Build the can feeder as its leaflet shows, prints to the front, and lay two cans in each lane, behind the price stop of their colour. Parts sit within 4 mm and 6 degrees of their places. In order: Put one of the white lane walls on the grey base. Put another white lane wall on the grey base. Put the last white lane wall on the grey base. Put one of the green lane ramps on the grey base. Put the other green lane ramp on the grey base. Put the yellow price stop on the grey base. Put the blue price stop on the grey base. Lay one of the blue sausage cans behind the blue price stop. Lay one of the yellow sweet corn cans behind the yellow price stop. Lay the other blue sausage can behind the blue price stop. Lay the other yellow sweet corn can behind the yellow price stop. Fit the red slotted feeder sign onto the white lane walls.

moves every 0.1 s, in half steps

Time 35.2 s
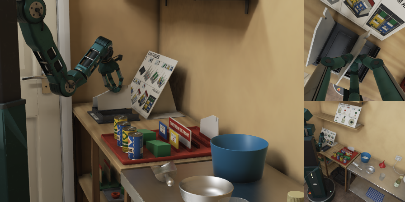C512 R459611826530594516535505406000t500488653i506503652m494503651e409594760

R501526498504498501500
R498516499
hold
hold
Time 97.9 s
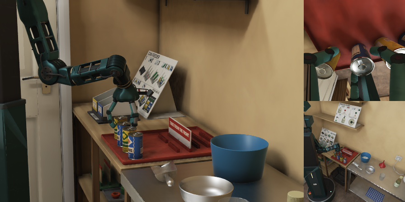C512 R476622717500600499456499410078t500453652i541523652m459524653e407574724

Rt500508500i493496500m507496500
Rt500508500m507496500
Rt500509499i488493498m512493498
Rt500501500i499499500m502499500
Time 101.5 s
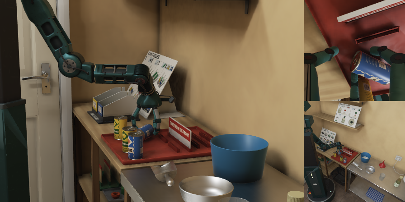C512 R497634742500600500451500413081t500451653i542524652m458524652e423568730

R496500478500528500500
R495500476500530500500
R496500476500530500500
R496500476500530500500
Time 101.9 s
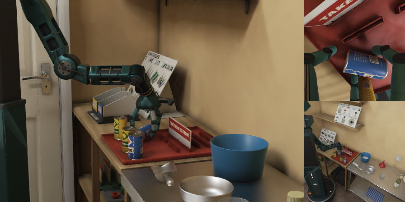C512 R496634737500600500433500426087t500448653i545526652m455526652e420569730

R496500476500530500500
R496500476500530500500
R496500478500526500500
R497500482498522499500
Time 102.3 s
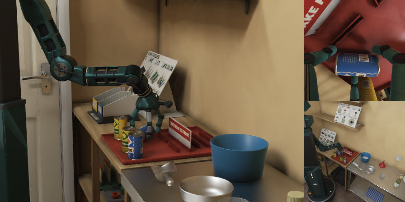C512 R496634732500600500419500441087t500448653i545526652m455526652e416571729

R499500489498514499500
hold
hold
hold
Rt500505500i496497500m504497500
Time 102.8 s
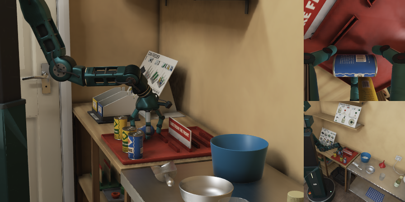C512 R496634731500600500417500445087t500448653i545526652m455526652e415571729

hold
Rt500505500i496497500m504497500
Rt500505500i496498500m504498500
Rt500505500i496498500m504498500
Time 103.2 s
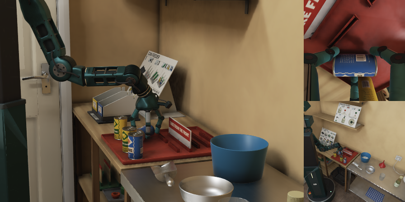C512 R495634731500600500417500445075t500455653i540523652m460523652e415571729

Rt500505500i496498500m500500501
Rt500505500i496498500m499501500
Rt500505500i496498500
Rt500506500i496498501
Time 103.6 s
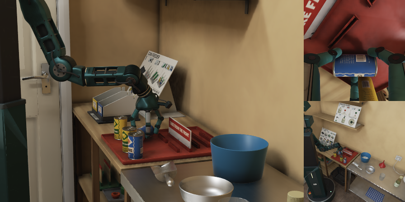C512 R496634731500600500417500445070t500460653i536521652m458524653e415571729

Rt500506500i496498500
Rt500506500i496498500
Rt500506500i495497500
Rt500501499
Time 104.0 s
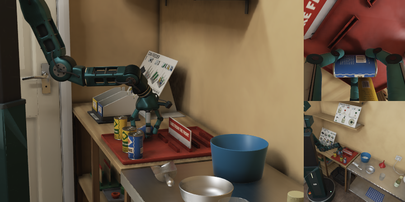C512 R496634731500600500417500445064t500465653i531518653m457525652e415571729

Ri495497500m501500500
Ri495497499
Ri495497500
Ri495497499m501500500
Ri494497499
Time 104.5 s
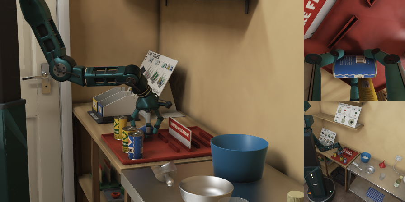C512 R496634731500600499417500445063t500465652i529517653m456525653e415571729

Ri494497499
Ri498499499m501500500
Rt500506499i491495497m509495499
Rt500512497i484491493m518490497
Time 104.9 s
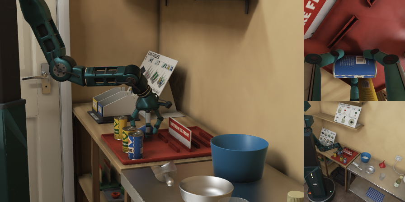C512 R496634731500600500417500445062t500465652i527516653m456525653e415571729

Rt500516495i478488490m524486495
Rm523487494
R500486500t500511496i480489490m526485493
R500464500t500508497i481489491m526485494
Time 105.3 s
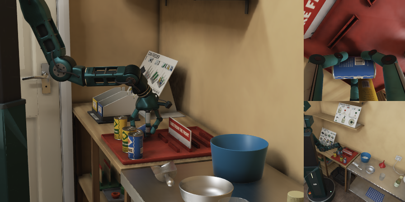C512 R495634731500600500417500445051t500475650i522513651m456526653e415571729

R498442506500498500500i481490491
R499424518502494501500
R495422546501488502500t500506498i482491492
R489432582501478504500i482491492
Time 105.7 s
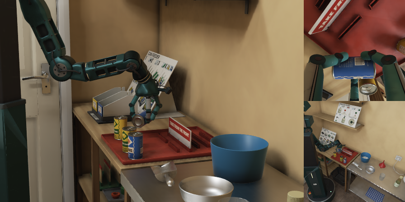C512 R495619735500600500419500441050t500476650i522512651m455526653e416571730

R482446607501470504500i481491491m527485493
R479452617503468505500i481492491m527486493
R478454619503470505500i481492491m527486494
R476456618503470505500i481492491m527486494
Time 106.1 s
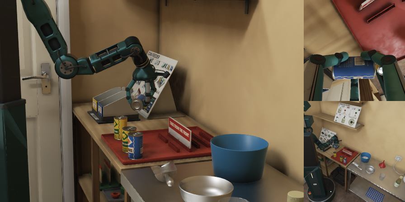C512 R492610756497600501433499426050t500476650i521512651m455526653e419570737

R475458618503468505500i481493491m527486493
R475458618503468503500i480493491m527486493
R472460619503470503500i480493491m527486493
R470464620502472501500i480494491m527486493
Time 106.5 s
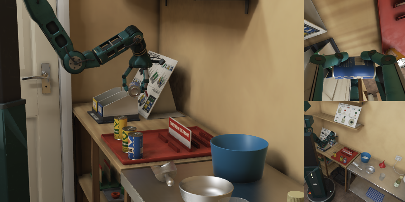C512 R486600785495600501454498411050t500476650i521512651m455526653e423566748

R470470620502472499500i480494491m527486493
R468480620504472499500i480494491m527486493
R470500610502472499500i480494491m527487493
R477522595499476498500i479495491m527487493
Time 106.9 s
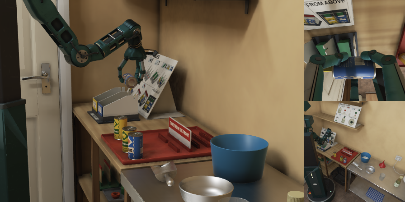C512 R479596810496600500473499404050t500476650i521512651m455526653e425562760

R485536568499482498500i479495491m527487493
R489540538501490498500i479495491m527487493
R496530513t499505498i479496491m528487493
R499514502i479496491m528487493
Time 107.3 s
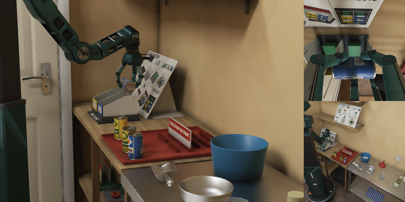C512 R477604821497600499482498402050t500476650i521512651m455526653e424560764

R501502498500500500500i479496491m528487493
Ri479496491m528487493
Rt499504498i479496491m528487493
R502508501t499504499i479496491m528487493
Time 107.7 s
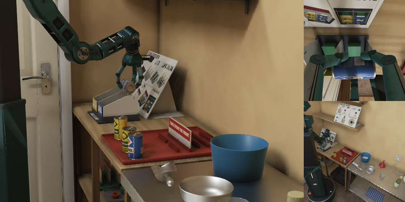C512 R477604821497600499482498402050t500476650i521512651m455526653e424560764

R506526500t499504499i479497491m528487493
R506542500500498500500t499504499i479497491m528487493
R504552499i479497491m528487493
R501550498t499504498i479497491m528487493
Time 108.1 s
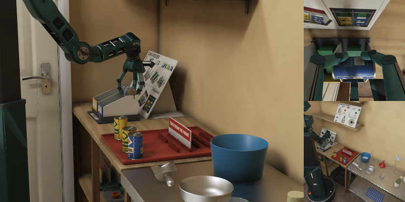C512 R478611821497600499483498401050t500476650i521512651m455526653e425560764

R498542499i479497491m528487493
R498528499i479498491m528487493
Rt499503499i479498491m528487493
R500500500t499503499i479498491m528487493
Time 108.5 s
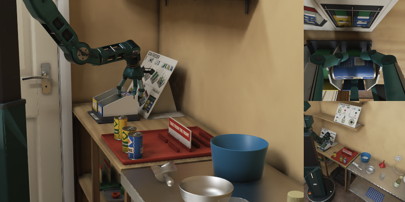C512 R478619821497600499483498401050t500476650i521512651m455526653e424561764

Rt499503499i479498491m528487493
Rt499503499i479498491m528487493
R500502500t499503499i479498491m528488493
R500508500500502500500t499503499i479498492m528488493
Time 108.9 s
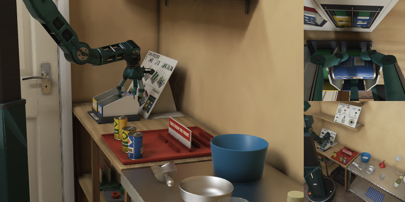C512 R478620821497600499483498402050t500476650i521512651m455526653e424560764

R501512498t500502500i490498497m515494498
R501508498t500501500i499500500m500500501
R500502500t500499500i501500500m499500500
Rt500498500i501501500m499500500
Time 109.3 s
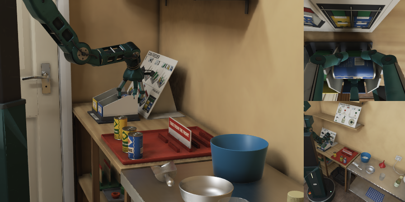C512 R478621821497600499482498402053t500476650i522513652m453527653e424561764

Rt500497500i502501500m500500499
Rt500497500i502501500m499501500
Rt500485501i513507500m494504500
Rt500479502i519511501m489506500
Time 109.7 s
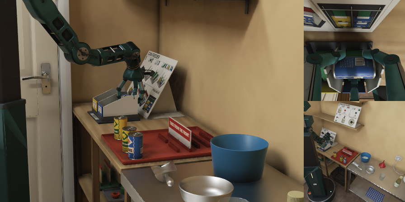C512 R478621821497600499482498402070t500465651i530517652m449530653e424560764

Rt500476502i522512501m486508500
Rt500483501i516509500m489506499
hold
R500492500t500496500
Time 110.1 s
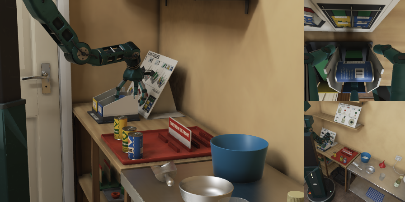C512 R478621821497600499482498402106t500444653i548528653m436537652e424560764

R500468500
R500446500
R501434498m501499500
R500432492t500503499i496498500m505497500
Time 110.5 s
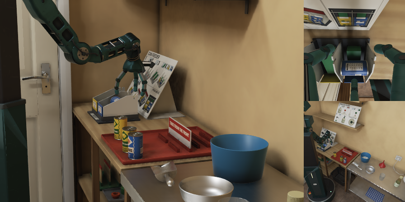C512 R478609820497600499482499402108t500443653i549528652m437537652e424560764

R504434472502502501500t500508499i495497500m509495500
R508448444501502502500t500507500m511493500
R511474410499504504500i496497500m511493500
R514494385499506504500t500502500i496498500m511493500
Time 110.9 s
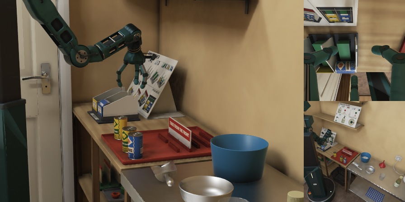C512 R480601806496600500480499402089t500450652i544525652m449529652e425562758

R511506376499506504500t500502500m511494500
R509510376499506504500t500507499i491495499m508495500
R508512377497506503500t500501500i499499500m501499500
R508510377498508501500t500501500i499500500m502499500
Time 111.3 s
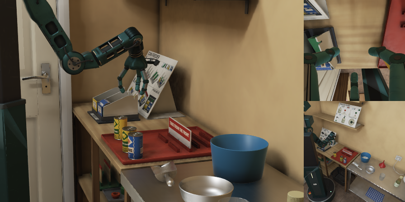C512 R481602782494600500476499403075t500455652i538522652m458524652e422567746

R508510377498508501500t500498501i503502501
R506512377499508502500
R504510376500508500500t500499500
R504510376499508498500
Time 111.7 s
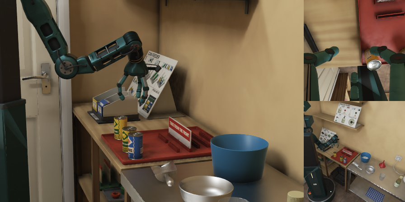C512 R482605753495600501469499405078t500453653i541523653m459524652e419570735

R504510378499508498500
R502510378498510499500
R500510377499510498500
R502510378497508497500
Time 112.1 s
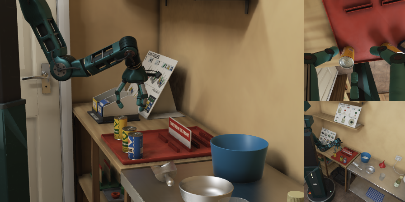C512 R483607729496600501463500407078t500453652i541523653m459524652e417570725

R500512377497508497500
R498514385499510496500
R498520399499508496500
R497526424497506497500
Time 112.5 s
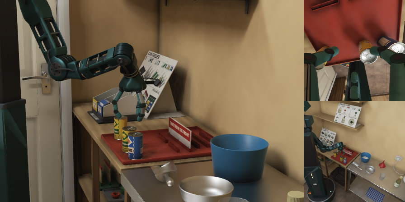C512 R482611703499600501457501410078t500453652i541524653m459524652e418569716

R497530453
R498526479498502499500
R500514494
R500504500
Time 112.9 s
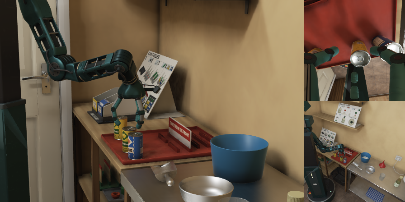C512 R481615698500600500456500410078t500453652i541524653m459524652e417568714

hold
hold
R500516500
R499530502501502498500
R499534502
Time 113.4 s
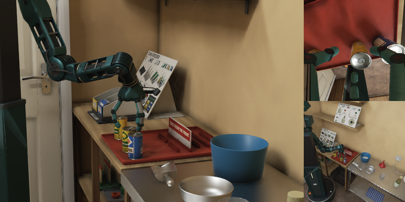C512 R482618698500600500455500410078t500453652i541524653m459524652e416569714

R499528502
R499516502498500499500
R500506500
hold
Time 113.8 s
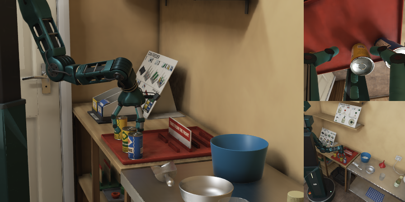C512 R482622699501600500455500411078t500453652i541524653m459524652e416569715

Rt500503500i497498499m502499500
Rt500508500i493496499m507496500
Rt500512500i490494500m510494500
Rt500503500i496498500m504498500
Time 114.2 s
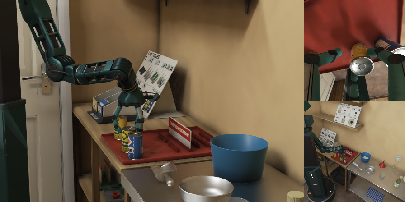C512 R482622698501600500455500411064t500460652i535520652m464521652e416569715

Rt500514496i482490495m518490495
Rt500524491i469482485m530482486
Rt500531486i460477476m539477477
Rt500516492i465480480m535480481
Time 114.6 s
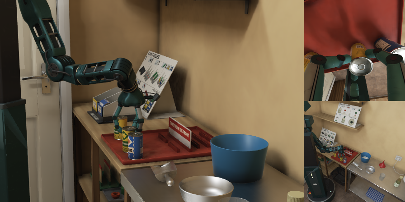C512 R482622698501600500455500411042t500484644i531518651m468518651e416569715

R501498504t500480508i499500501m502499501
R509496519t500475510
R518494538t500477508i499499501m503498501
R525500551t500495502
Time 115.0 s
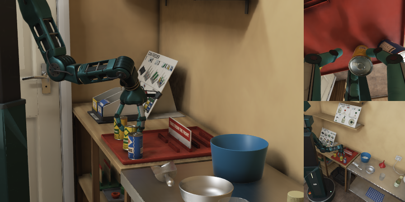C512 R484621704501600499455500411061t500460654i533519653m467519653e416569716

R528508556t500503499i496498500m505497500
R527518558m505497500
R526528553i495497500m506497499
R522536546t500501500
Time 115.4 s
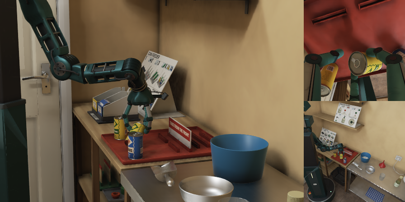C512 R490626715500600499455499411058t500464653i533519654m468519654e419569720

R518542538i494496499m506496498
R513540529i493496498
R509534519t500498500i495497498m504498498
R505518510t500492500i501500498m499501498
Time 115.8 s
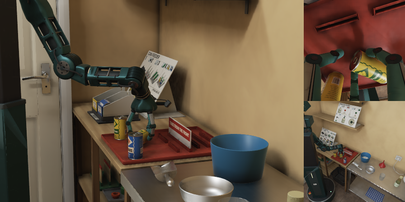C512 R492633721500600499455499411058t500464653i533519654m467519653e421568723

Rt500490500i504502498m496502498
R500500500i505503499m496502499
Ri505503500m496503500
hold
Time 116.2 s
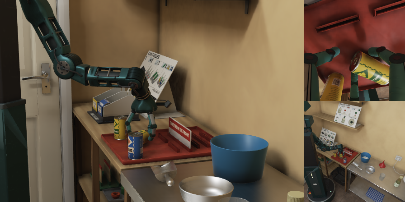C512 R493634721501600500455500411071t500455653i537522652m463521652e421568723

R501500498500502500500t500498500i503502501m496502501
R498500491500512500500t500493500i507504501m493504501
R497500482500522500500i506504500m493504500
R496500478502528501500
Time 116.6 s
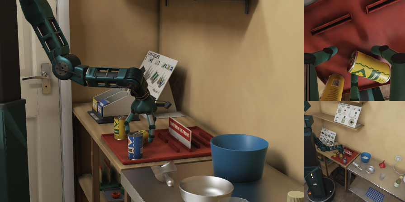C512 R493634719501600500446500416086t500449653i544526653m456525652e420569722

R496500476500530500500m498501500
R495500476500530500500
R496500476500530500500
R496500476500530500500
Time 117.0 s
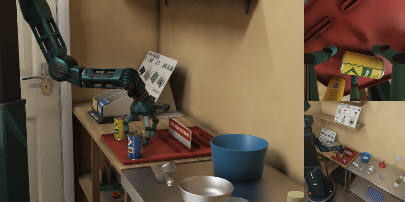C512 R492634713500600500428500430088t500448653i545526652m455526653e417570722

R496500476500530500500
R496500478500526500500
R497500482498522499500
R498500491498512499500
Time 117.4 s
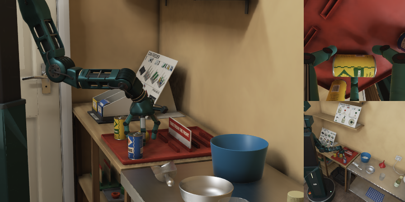C512 R491634709500600500417500445088t500448653i545526652m455526653e414571722

R499500498500504500500
hold
hold
R499500504
R498502506t500503500i498499500m502499500
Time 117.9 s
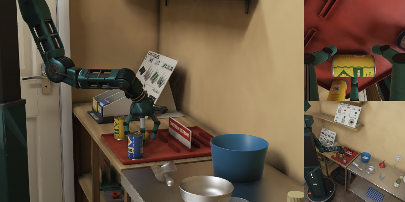C512 R491634709500600500416500445088t500448653i545526652m455526653e414571722

Rt500505500i496497500m504498500
R498500501t500505500m504498500
Rt500505500i496497500m504498500
Rt500505500i496498500m504497500
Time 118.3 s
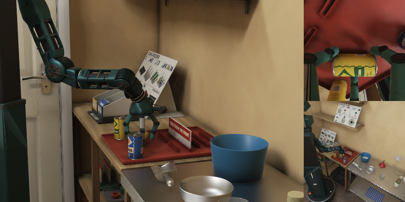C512 R490634710500600500417500445079t500453653i542524652m458524653e413571722

Rt500505500i496498500m504497500
Rt500505500i496498500m504497500
Rt500505500i496497500m500500499
Rt500506500i496497500
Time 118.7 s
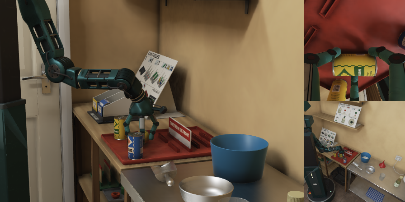C512 R490634710500600500416500445071t500458653i538522653m460523653e413571722

Rt500506500i496497500
R500500500t500503499i496497500
Rt500500499i495497500m500500501
hold
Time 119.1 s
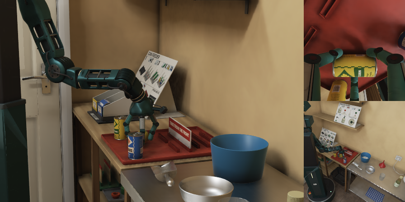C512 R491634710500600500416500445067t500462652i533519653m458524652e414571722

Ri495497500
Ri495497500
Ri495497499m500500499
Ri494497499
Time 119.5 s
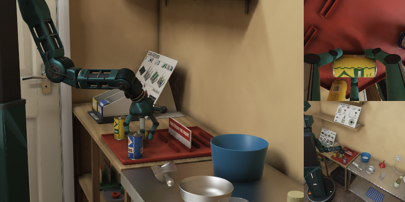C512 R490634710500600500417500445066t500461652i531518653m457525653e414571722

Rt500503500i494497498m505497499
Rt500509498i488493495m514492498
Rt500515496i481489492m522487496
R500496500t500514495i480488491m523487494
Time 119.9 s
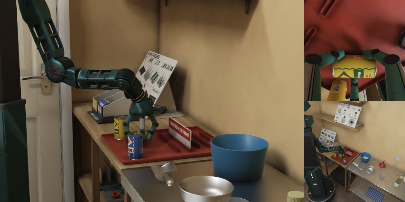C512 R490634710500600500417500445058t500468651i526515651m458524652e413571722

R500478500
R500456500t500507497
R502434507t500506498
R506422523500496500500
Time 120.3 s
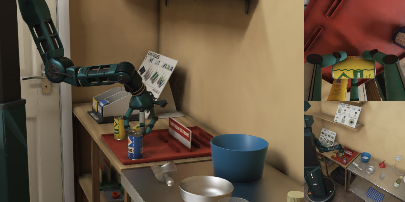C512 R491626710501600500416500445054t500472649i524514651m457525652e413572722

R512428560502488501500
R514444596503482503500i483491492
R513460614503480503500i483491492
R513466620503480503500i483491492
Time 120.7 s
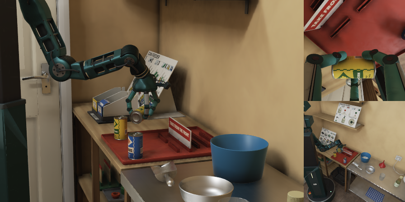C512 R493614728500600501423501436054t500472649i524514651m457525652e417571727

R511470620503480503500i483491492
R509470619504480501500i483491492
R506472618504480501500i483492492
R505472620502480501500i483492492m524487494
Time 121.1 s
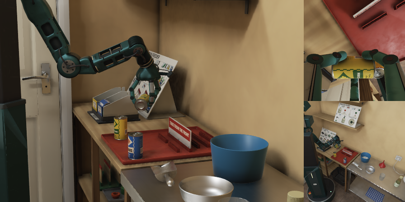C512 R496607754498600503434501425054t500472649i524514651m457525652e422568735

R505472622502480501500i483492492m524487494
R503472621502480501500t500505499i483492493m524487494
R501470621502480501500i483492493m524487494
R497470620502480499500i483492493m525487494
